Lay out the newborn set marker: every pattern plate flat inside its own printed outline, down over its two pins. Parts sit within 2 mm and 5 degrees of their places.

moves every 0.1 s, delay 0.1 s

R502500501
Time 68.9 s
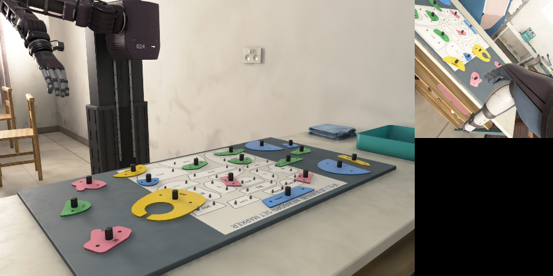C513 R394520499500600500573500432080t513490603i518589604m503590605r489590602l476588586e336442555

hold
Ri501500500r500491501l500498501
R501500500m501500500r500464495l502480506
Ri502500500m502500500r502447473l505455497
Rr502458456l506449473
Rr502481463l503469461
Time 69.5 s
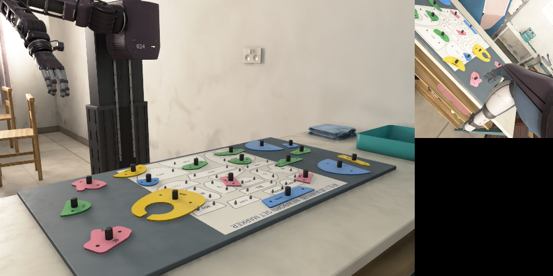C513 R394520499500600500573500432080t513490603i519589604m505590605r490542586l480553589e336442555

Rl501490471
Rl500500487
Rr500500496l501500495
B503502501
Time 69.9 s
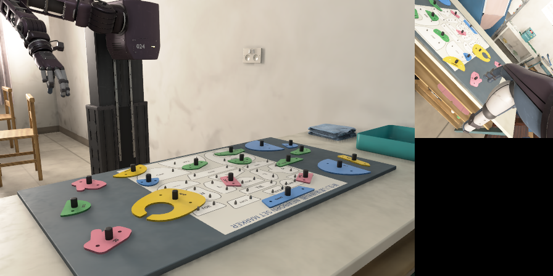C513 R394520499500600500573500432080t513489603i520589604m505590605r491533558l482532552e336442555

Rr500500498 B512507505
B525514510
B537521514
B545526517
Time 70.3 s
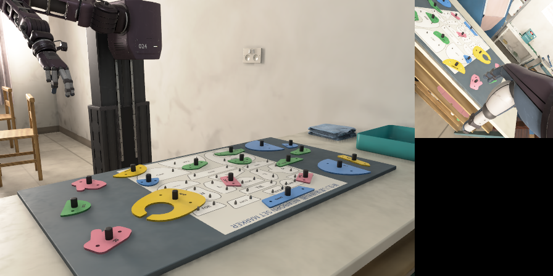C513 R403520497501600500575499433080t513489603i520589604m505590605r491533556l482532550e348443550

B551530520
B554531521
B552530520
B548529519
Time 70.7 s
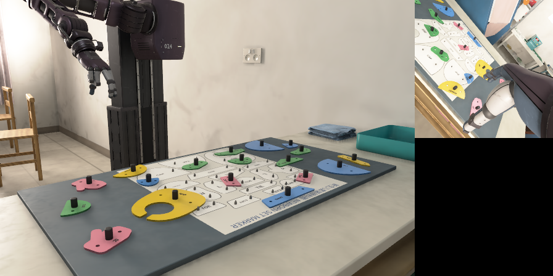C513 R436520491500600500578500438080t513489603i520589604m505590605r491533556l482532550e378442541

B541524517
B532519513
B521512508
hold
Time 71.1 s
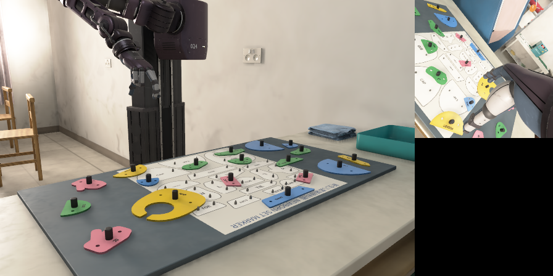C513 R460520488500600500581500441080t513489603i520589604m505590605r491533556l482532550e395442536

hold
hold
hold
hold
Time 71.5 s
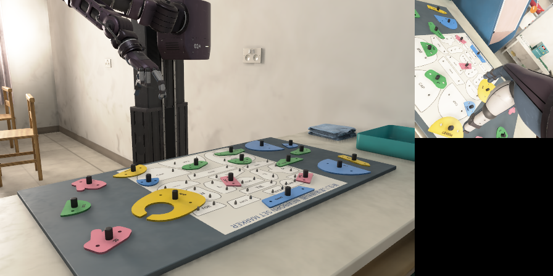C513 R461520488500600500581500442080t513489603i520589604m505590605r491533556l482532550e398442536

hold
hold
hold
hold
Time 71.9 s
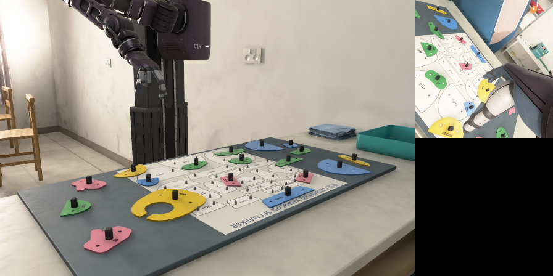C513 R462520488500600500581500442080t513489603i520589604m505590605r491533556l482532550e398442536

hold
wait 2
R504502499
R509504495500498501500
R514507491499496502500
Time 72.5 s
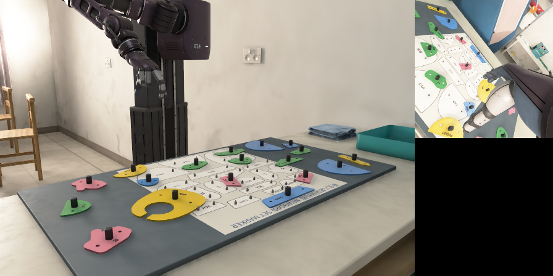C513 R462520488500600500581500442080t513489603i520589604m505590605r491533556l482532550e398443535

R520511487499496502500e510516479
R527513484498495503500e514521474
R534514482497494503500e521523469
R540514480496493504500e527524466
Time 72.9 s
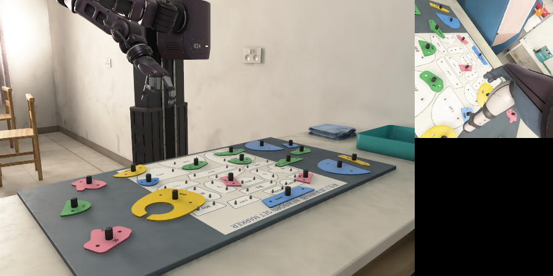C513 R472525481497600498585502448080t513489603i520589604m505590605r491533556l482532550e405451523

R548514479495493504500e532526465
R556513478494493504500
R563511479493493503500
R569506481491494503500
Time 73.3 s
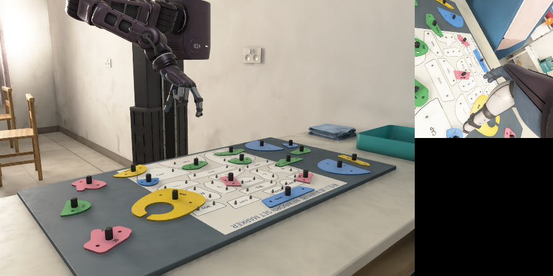C513 R489531473492599492589504456080t513489603i520589604m505590605r491533556l482532550e416459512

R574503486493497502500
R577500492497504500500e566517476
R577496497501510498500e568509482
R577489501501512497500e569503488
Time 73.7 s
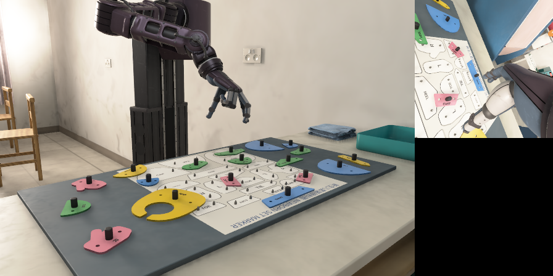C513 R519533466489598485591503458080t513489603i520589604m505590605r491533556l482532550e441469500

R575484506501513497500e567499495
R571479509499513496500e565494500
R564475512497512496500e559491505
R557473513496510496500e555488508
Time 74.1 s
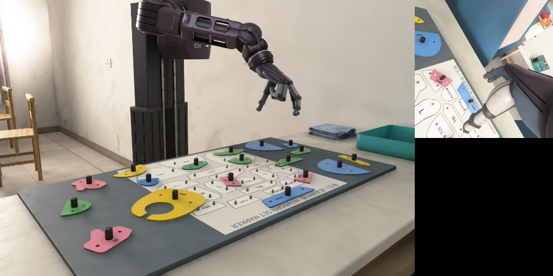C513 R550527467491599488582500443080t513489603i520589604m505590605r491533556l482532550e470469497

R551471514497511495500e548485511
R535475510501514494500e534483510
R512483503507518494500e517484505
R494494498511518495500e501489500
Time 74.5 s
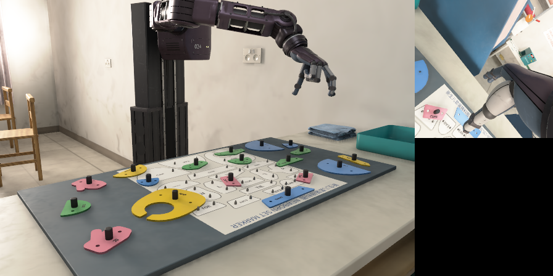C513 R572515472496599488568494427080t513489603i520589604m505590605r491533556l482532550e491461501

R489499496510513496500
R492499497505507497500
R497500501502503499500
hold
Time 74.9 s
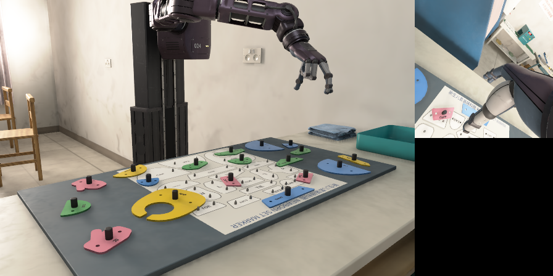C513 R569515471500600500555500416080t513489603i520589604m505590605r491533556l482532550e489460501

hold
hold
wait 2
R499498502
hold
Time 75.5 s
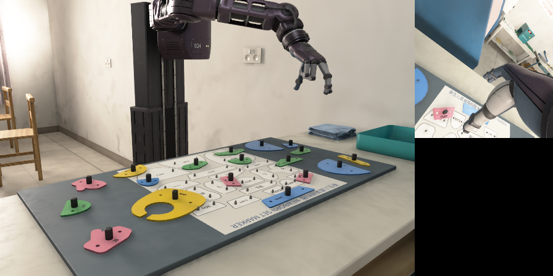C513 R569515471500600500555500416080t513489603i520589604m505590605r491533556l482532550e489460501

hold
hold
R500500502
R500503502
R500510502e500505500
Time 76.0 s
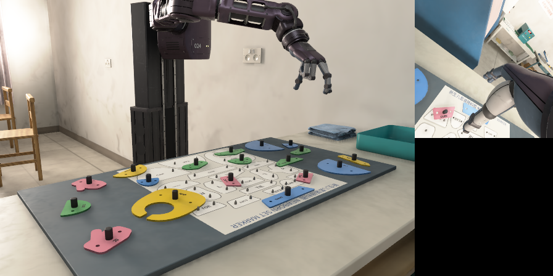C513 R569515471500600500555500416080t513489603i520589604m505590605r491533556l482532550e489460501

R500516501e501511500
R500517501e500515500
R500516501e500516500
R500513502e499515500
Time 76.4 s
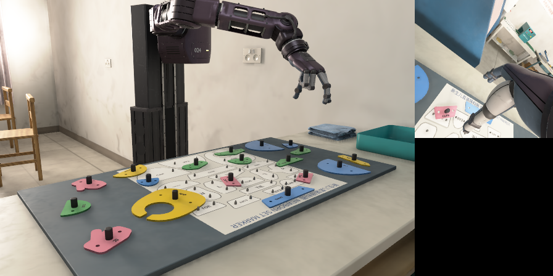C513 R569523471500600500555500416080t513489603i520589604m505590605r491533556l482532550e489466501

R499514502e499516499
R499514502e499516500
R500516501e500516500
R500515501e500515500
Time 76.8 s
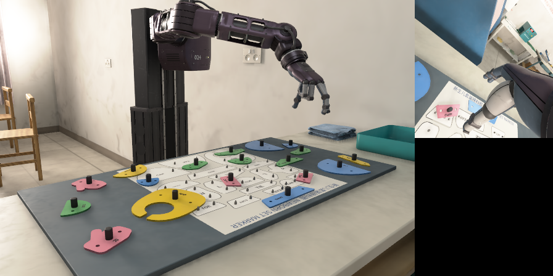C513 R569529471500600500555500416080t513489603i520589604m505590605r491533556l482532550e489472501

R500514502e500515500
R500514502e499516499
R500514501e500517500
R500516501e500518500
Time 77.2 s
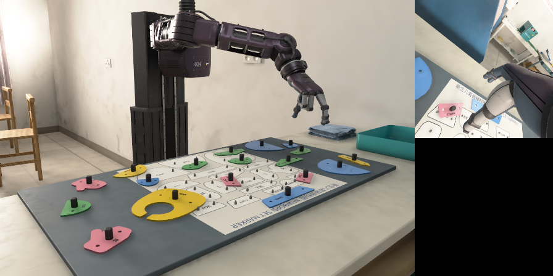C513 R569535471500600500555500416080t513489603i520589604m505590605r491533556l482532550e489477501

R500517501e500518500
R499517502e499518499
R499516502e499517499
R500515501e500516500
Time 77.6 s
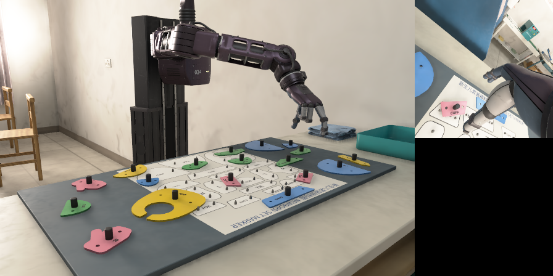C513 R568543471500600500555500416080t513489603i520589604m505590605r491533556l482532550e489487501

R500514501e500515500
R500509502e500513500
hold
hold
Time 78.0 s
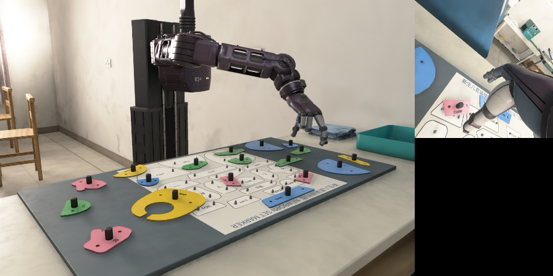C513 R569547471500600500555500416080t513489603i520589604m505590605r491533556l482532550e489492501

hold
hold
hold
R500510501t500509501i500488501m500491500
R500519501t500512501i500485501m500488500
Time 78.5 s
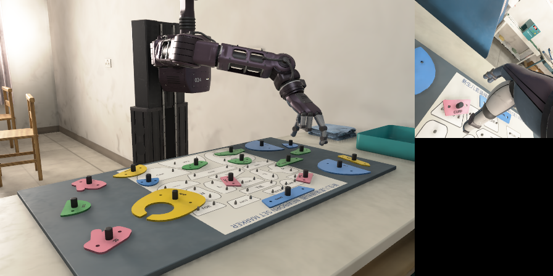C513 R569547471500600500555500416080t513489603i520589604m505590605r491533556l482532550e489491501

R500525500t500514501i500487500m500488500
R500524500499500500500t500512500i500489500m500488500
R500522501t500512500i500488500m500488500
R500519501t500512500i500488500m500488500
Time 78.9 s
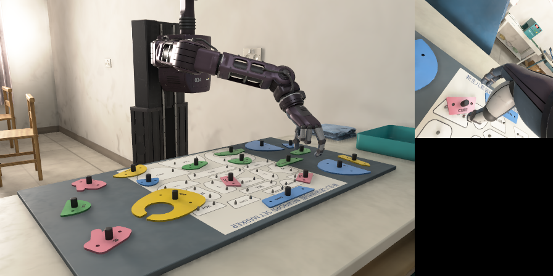C513 R569558471500600500555500416052t513506605i520570605m505573605r491533556l482532550e491498501

R500515501t500511500i500489500m500488500
R499511501t500510500i500495500m500490500
R500505501t500503500i500496500m500495500
Rt500503500m500497500
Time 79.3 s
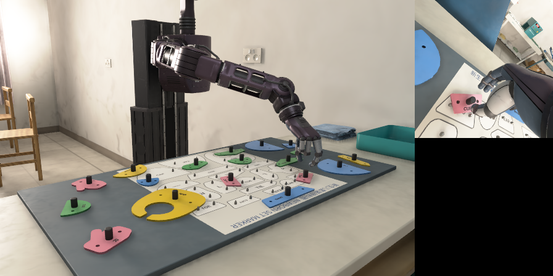C513 R569564471500600500555500416026t513519605i520558606m505559605r491533556l482532550e491500502

R500500502t500503499i500497499m500498499r500501499
Rt500505499i500497499m500497499r500500498l500500498
R499501501t500501500i500501500m500499500r500501500l500501500
R500507501r500500501
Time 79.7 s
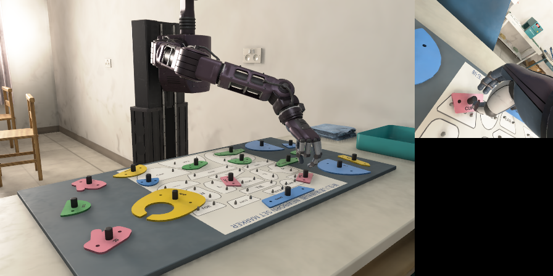C513 R569564471500600500555500416020t513523604i520555605m505556605r492534555l482533549e491501502

R500513501t500503501i500497501m500496501r500500501l500500501
R500515502t500504500i500496500
R499513501t500505500i500495500m500495500
R500508501t500506500i500494500m500494500e503503501
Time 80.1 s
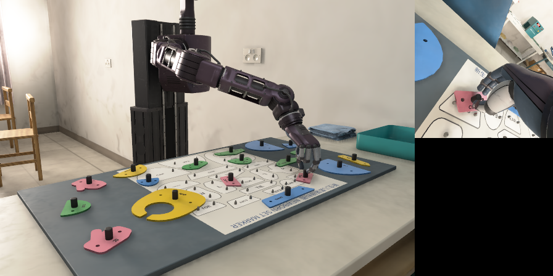C513 R569569471500600500554500416016t513525605i520554606m505553606r492534556l482533550e492503503

R500504501m500494500e501499501
Rt500501500i500494500m500494500
Rt500500499i500495499m500500499
R500500501500501500500t500508498i499497499m500497498r500500499l500500499
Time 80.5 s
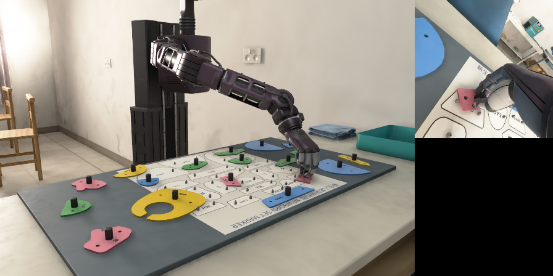C513 R569571471500600500555500416008t513527605i520548606m505548607r492534556l482533550e493504503

Rt501510497i499499499m500497498r500500498l501500498
Rt501509498r500500497
Rt501507498l501500498
Rr500500498
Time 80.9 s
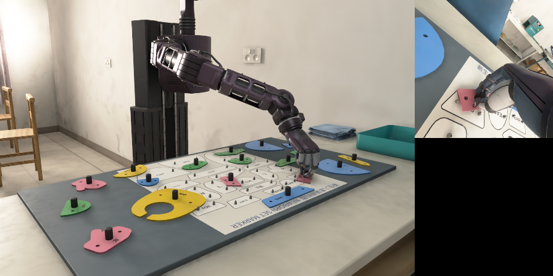C513 R569571471500600500554500416007t513528605i520548606m505548606r492534553l482533548e493504503

Rr500501498l500501498
hold
R499494502
R499488501
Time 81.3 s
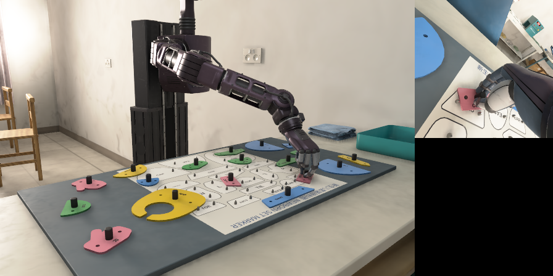C513 R569571471500600500554500416007t513528605i520548606m505548606r492534551l482534546e493504503

R497480499
R493477496500502500500
R485478489500505500500
R477484483500507500500
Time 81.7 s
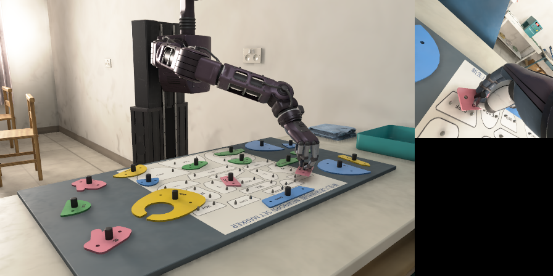C513 R567563469500600500552500415007t513528605i520548606m505548606r492534551l482534546e489499501

R469490476500509500500
R464495472500511500500e477495493
R461498469500512500500e477495494
R461499468500512500500t499506499
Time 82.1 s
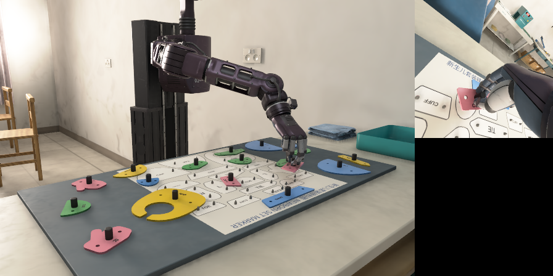C513 R553560459500600500540500408007t513528605i520548606m505548606r492534551l482534546e479497498

R460499468500512500500
R460499468499512500500
R461500469499512500500
R463503470500512500500
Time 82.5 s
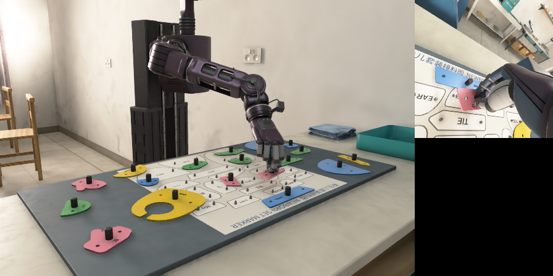C513 R539560446501600500525500403008t513528605i520548606m505548606r492534551l482534546e473498497

R467506474500510500500
R474509479500508500500
R482515487499505501500e502507500
R491518494499503501500e506506501
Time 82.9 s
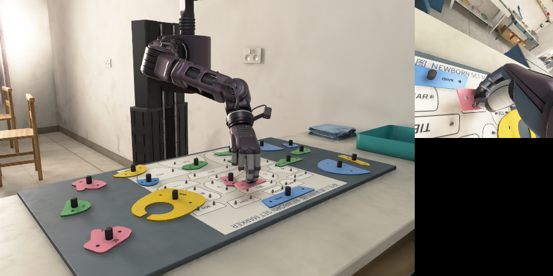C513 R524563434501600500510500400008t513528605i520548606m505549606r492534551l482534546e469500497

R497512499
R499504501
hold
hold
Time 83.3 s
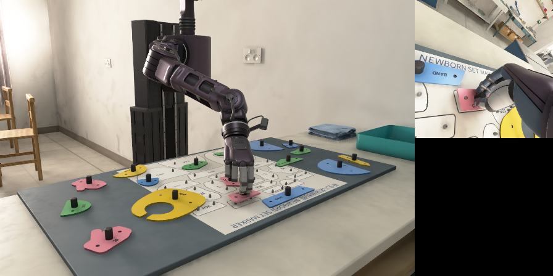C513 R523568433500600500508500400008t513528605i520548606m505549606r492534551l482534546e470501497

R500500501
R500501500499501500500
R500503500t500507498
R500505501i500497499r500500499
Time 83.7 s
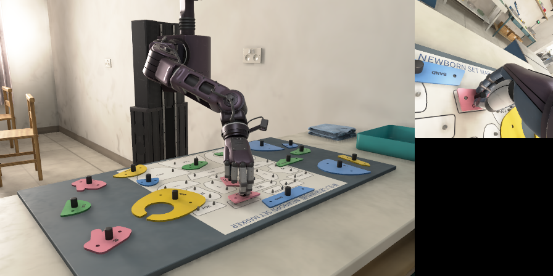C513 R522569432500600499507499400008t513528605i520548606m505549606r492534551l482534546e471502497

R500506502
R500506502
R499504501
hold
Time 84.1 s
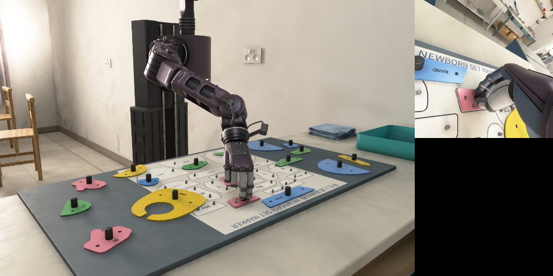C513 R522571433500600499507499400007t513528605i520548606m505549606r492534551l482534546e471503497

hold
R500500501t500504499i499499499m500498499
R500499501t500499500i500499500m500499500
Rt500498500i500502500m500502500
Rt500496500i500504500m500504500
Rt500493500i500509500m500509500r500500501l500500501
R500497502t500495500m500507500r500500502
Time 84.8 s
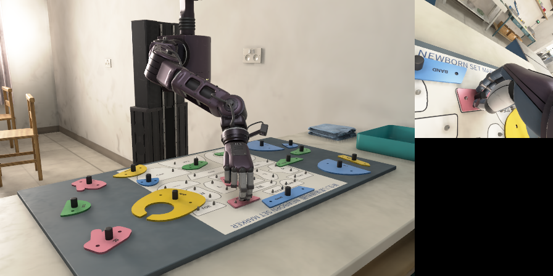C513 R522571432500600499507499400013t513525605i520551605m505552606r492534551l482534546e471503497

R500487502i500504500r500499502
R499477503t500500499r500499502l500500501
R498475510500503500500r500500502l500500501
R497479520500507500500m500499500r500500502l500500501
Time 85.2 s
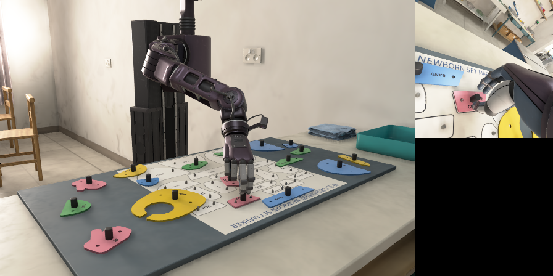C513 R522564434500600499506499400023t513522604i520557605m505557606r492533553l482534548e468500497

R495484530500512500500l500500501
R494489536500514500500r500500501l500500501
R494493540501515500500
R494498540501516500500l501499502e494492500
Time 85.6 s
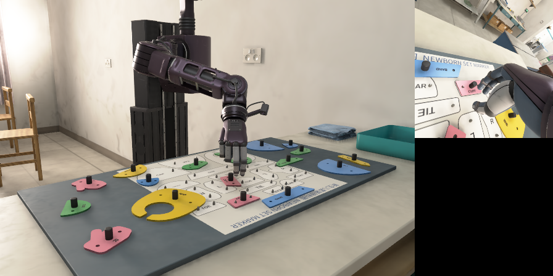C513 R520560448500600499487499401022t513522604i520557605m505556606r492533555l482534549e462497496

R494502540501516500500e501488499
R495506538501515500500
R496510530501512500500
R497510519501508500500
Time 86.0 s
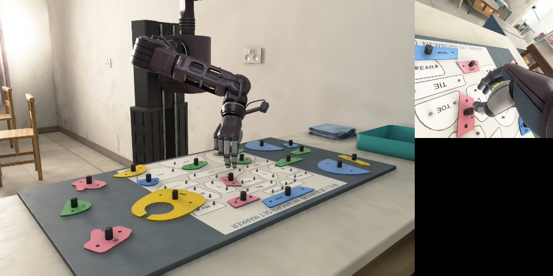C513 R518561461501600499469499405022t513522604i520557605m505556606r492533555l483533550e462494496

R498506509
R499502504
hold
hold
hold
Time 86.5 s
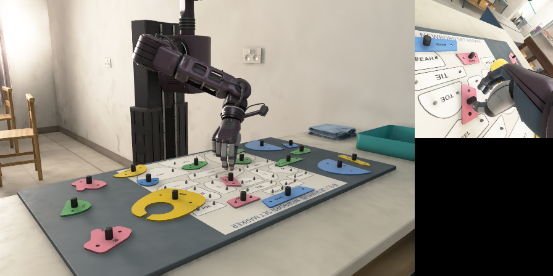C513 R517564464501600500464500407022t513522604i520557605m505556606r492533555l483533550e464493496

hold
Re504495500
R501499501
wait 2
R500500501
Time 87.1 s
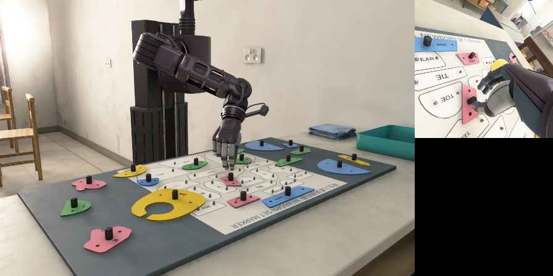C513 R518563464501600500464500407022t513522604i520557605m505556606r492533555l483533550e464492496

hold
R500504501
R500512502500501501500
R500516502t500504500i499494500m500494499
R501515501
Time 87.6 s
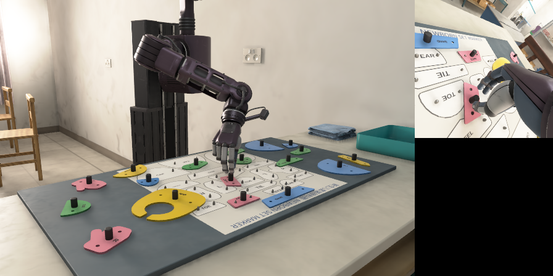C513 R518567465500600500463500407022t513522604i520556605m505556606r492533555l483533550e465493496

R500511501t500504501i500494500m500494500
R500506501t500504500i500494500m500495500e508492500
Rt500504500i500494500m500495500
Rt500504500i500494500m500494500
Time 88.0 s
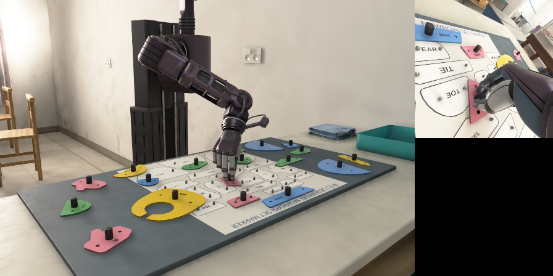C513 R518571464500600500463500407009t513526605i520548606m506549606r492533555l483533550e469492496

Rt500502499i500497499m500499499
Rt500507497m499498498r500500499l500500499
Rr500500498l500500498
Rt501508498i499497499m500496499r500500497
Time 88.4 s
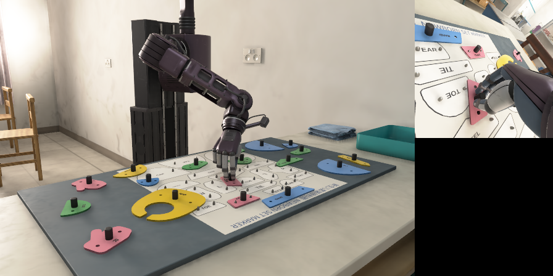C513 R518571464500600500463500407008t512527604i520546606m505548605r492533555l482533550e469493496

Rl500500498
hold
Rr500501498l500500498
R500497501
